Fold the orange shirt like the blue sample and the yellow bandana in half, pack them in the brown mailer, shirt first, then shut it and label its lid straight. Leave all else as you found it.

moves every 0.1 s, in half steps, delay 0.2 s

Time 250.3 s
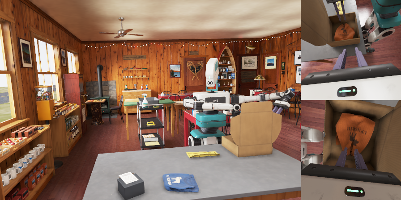C508 R682644655515599502513500401030e597571654 L762609677439579492487500599035e785573754

R485556495498500507500
R490556497500500504500
R495550498
R498542501
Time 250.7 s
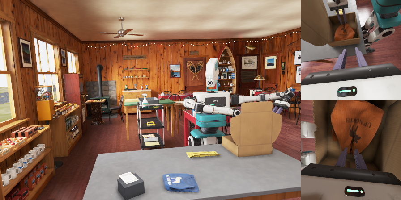C508 R678656654508600501512500401030e599575654 L762609677439579492487500599035e785573754

R498532501
R500522500
R500512500
R500504500
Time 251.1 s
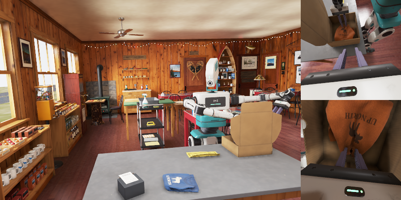C508 R678664654507600501512500401030e600580654 L762609677439579492487500599035e785573754

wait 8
R500502500
hold
hold
R500500500
hold
hold
R500500500500500500540
R500500500500500500540
R500500500500500500540
R500500500500500500540
R500500500500500500540
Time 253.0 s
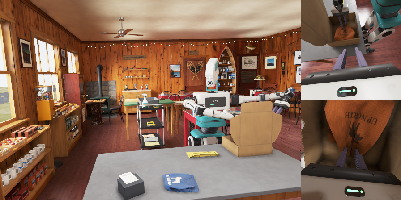C508 R678665654507600501512500401030e600581654 L762609677439579492487500599035e785573754

R500500500500500500540
R500500500500500500528
hold
hold
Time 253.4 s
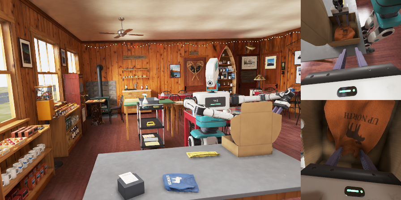C508 R678665654507600501512500401070e600581654 L762609677439579492487500599035e785573754

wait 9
R500500500500500500517
hold
hold
hold
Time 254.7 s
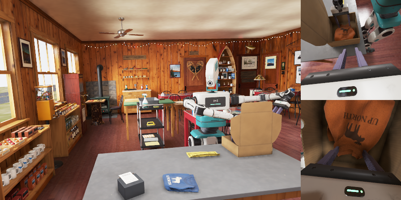C508 R678665654507600501512500401098e600581654 L762609677439579492487500599035e785573754

hold
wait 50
R500492500
R502482499
R504470499
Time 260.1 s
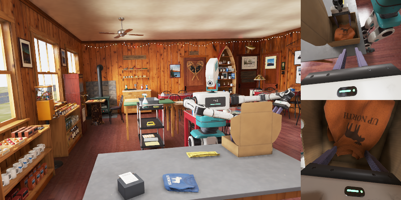C508 R678665654507600501512500401115e600581654 L762609677439579492487500599035e785573754

R504460500501498497500
R509450501500498496500
R515448501500500496500
R532460505500500494500
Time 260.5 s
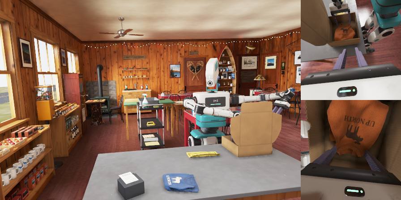C508 R679659654508600501513500401115e599578654 L762609677439579492487500599035e785573754

R548474508501500491500
R558488506503500490500
R560494507501500491500
R561496509501500491500
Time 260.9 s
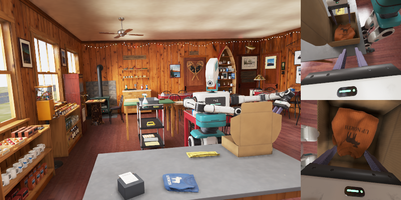C508 R685650654513599501513500401115e602574654 L762609677439579492487500599035e785573754

R560496507500500489500
R560496507500500489500
R560496507500500489500
R560500507501500491500
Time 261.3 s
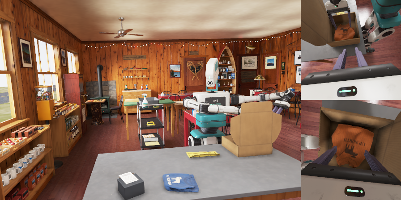C508 R699649656520598503513500401115e610576656 L762609677439579492487500599035e785573754

R556510507501500491500
R542528503502500493500
R526544501500500496500
R516548503
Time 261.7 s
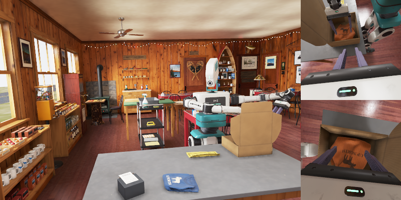C508 R712649658527596504513500401115e619578660 L762609677439579492487500599035e785573754

R510542503
R506532500
R504524499
hold
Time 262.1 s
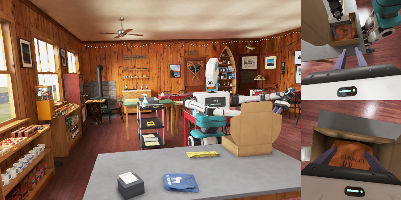C508 R716659658528596504513500401115e623584662 L762609677439579492487500599035e785573754

R500504500
hold
R500502500500500500497
R500502500500500500509
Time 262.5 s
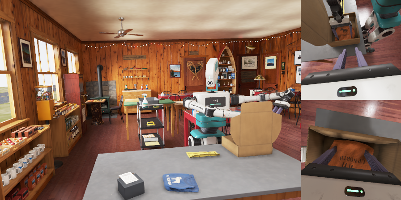C508 R717662658528596504513500401115e623586663 L762609677439579492487500599035e785573754

R500502500500500500490
R500502500500500500509
hold
hold
hold
R500500500
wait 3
R500492500
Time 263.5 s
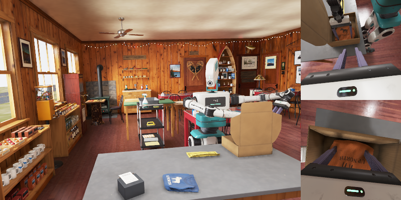C508 R716662658529596504513500401114e623586663 L762609677439579492487500599035e785573754

R497482499
R494470500
R491460499
R487452499
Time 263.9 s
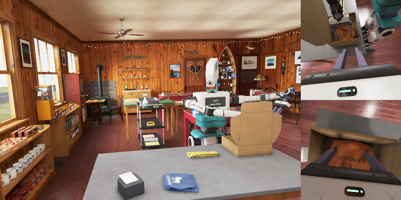C508 R716659658528596504513500401114e623585662 L762609677439579492487500599035e785573754

R482448498501500497500
R471452496
R461458498
R454464498501500497500
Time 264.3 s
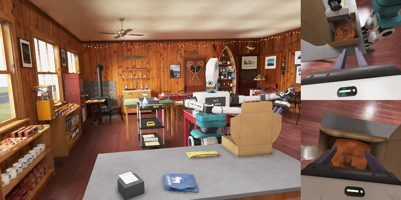C508 R713648657530595504513500401114e619579660 L762609677439579492487500599035e785573754

R454466496
R454468496501500497500
R454466496
R452466497
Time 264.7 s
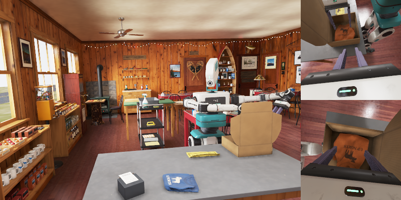C508 R703640657532595504513500401114e608575656 L762609677439579492487500599035e785573754

R452468499501500497500
R459470499
R464474496
R473482497500500500500
